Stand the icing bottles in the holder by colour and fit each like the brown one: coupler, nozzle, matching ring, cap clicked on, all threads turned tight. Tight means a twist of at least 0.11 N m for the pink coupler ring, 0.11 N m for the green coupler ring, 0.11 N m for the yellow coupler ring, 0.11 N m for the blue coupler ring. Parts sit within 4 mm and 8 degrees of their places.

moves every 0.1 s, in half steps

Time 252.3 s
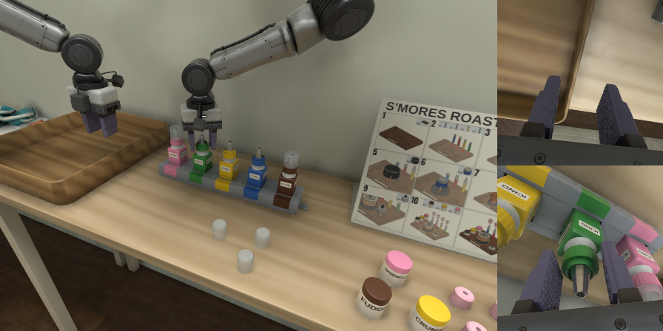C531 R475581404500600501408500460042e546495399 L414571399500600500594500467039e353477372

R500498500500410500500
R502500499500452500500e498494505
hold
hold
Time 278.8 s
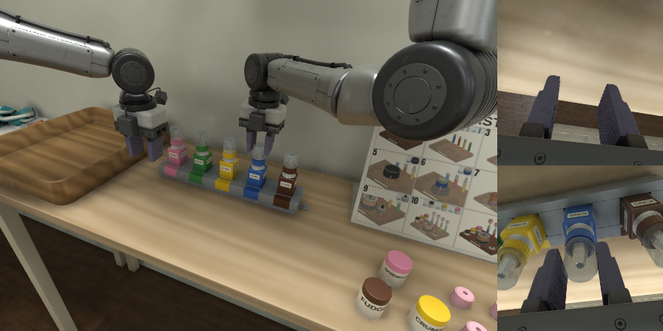C531 R512573390500600500593500464031e554516321 L448574377500600500594500467040e378497348

hold
hold
hold
hold
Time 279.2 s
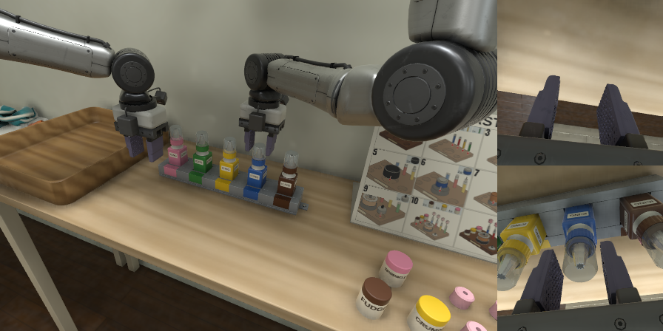C531 R512573390500600500593500464040e554516321 L448574377500600500594500467040e378497348

R500496500
R500484500
R502472499
R508472497
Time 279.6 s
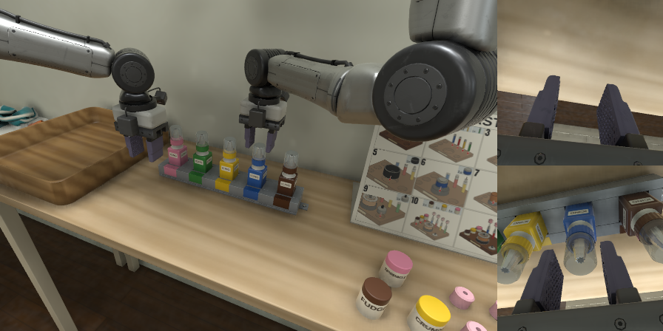C531 R512570390500600500593500464040e554516320 L448574377500600500594500467040e378497348

R514482493
R524494490
R530502488
R525508491
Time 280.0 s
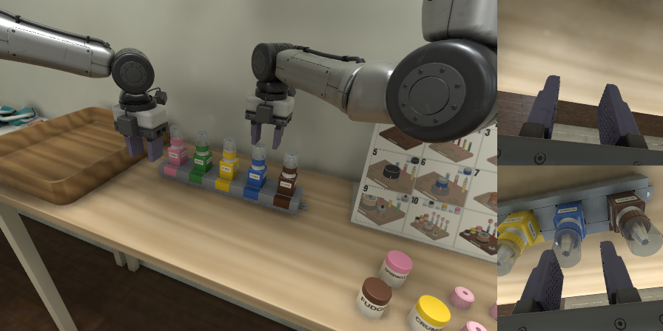C531 R516568388500600500593500464040e558515318 L448574377500600500594500467040e378497348

R511512496
R502518499
R500520500
R500522500
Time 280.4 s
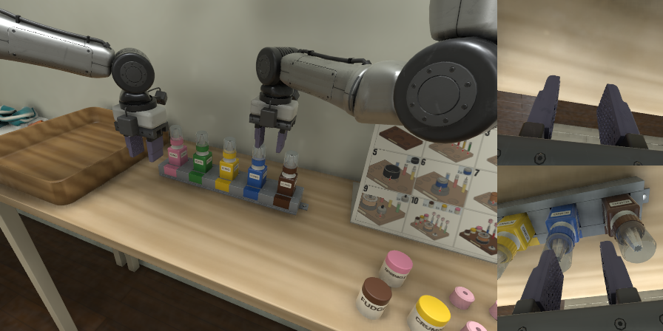C531 R518570388499600500593501464040e559514317 L448574376500600500594500467040e378497348

R502524499
R500524500
R499524498501500496500
hold
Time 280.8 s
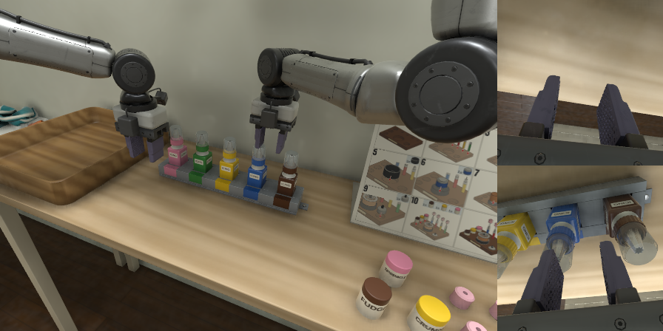C531 R518570388498600500593502464040e559514317 L448574376500600500594500467040e378497348

hold
R502506499
R501488497e504500505
R502474493
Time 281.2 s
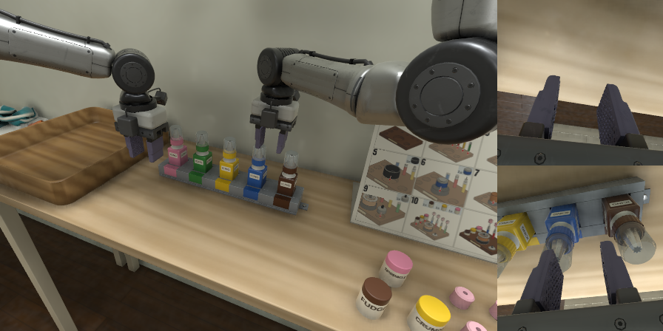C531 R518569387499600500593501464040e559514317 L448574377500600500594500467040e378497348

R505468483
R512484456
R520500430499498498500
R525514413
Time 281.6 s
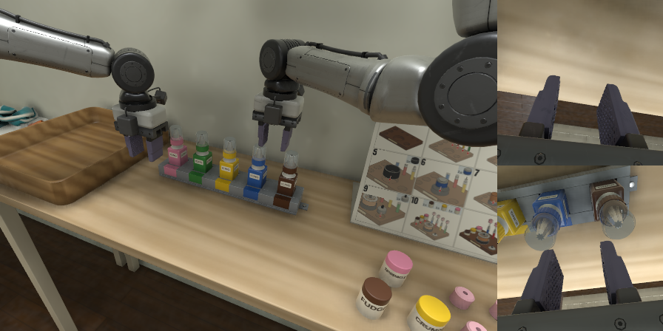C531 R520566379500600500593500464040e563512310 L448574377500600500594500467040e378497348

R527520412500496500500
R524526411
R527526412
R524524417500498500500
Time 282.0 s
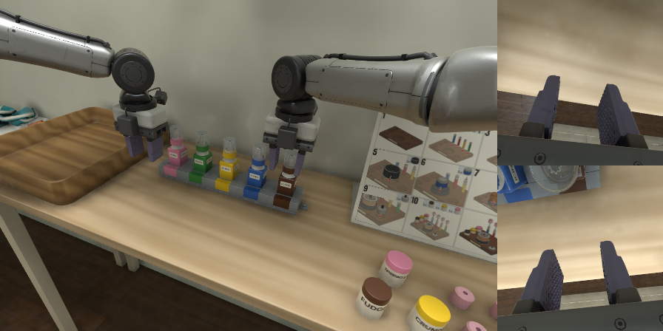C531 R525570361500600500594500466040e570504296 L448574377500600500594500467040e378497348

R521520427
R515516446500498500500e526474472
R509512465
R506506485
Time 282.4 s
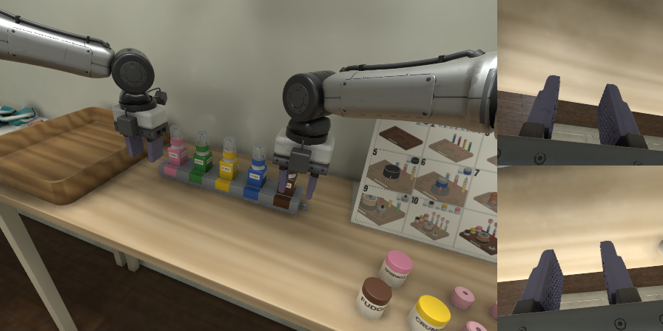C531 R529574350500600500595500467040e575498289 L448574376500600500594500467040e378497348

hold
hold
hold
hold
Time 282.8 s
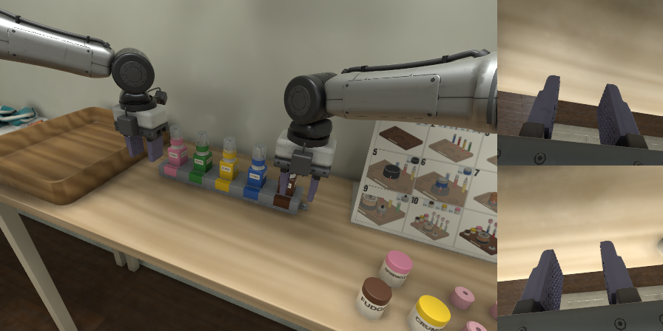C531 R529574349500600500594500467040e576498289 L448574377500600500594500467040e378497348

hold
hold
hold
hold
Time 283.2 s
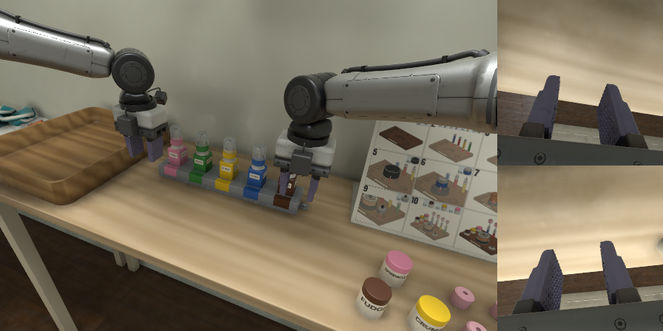C531 R529574349500600500594500467040e576498289 L448574377500600500594500467040e378497348

done
